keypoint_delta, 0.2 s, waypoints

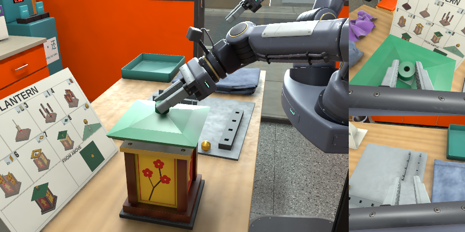R 202 235 1264, -71 71 2, 2 0 100, 24. L -31 308 678, -81 57 -12, -15 0 99, 29. Base. Camera 582, 0 45 89, 100 1 0

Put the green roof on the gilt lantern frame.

R500500500499500500500500500 L500519501501501488499501508 B500500500
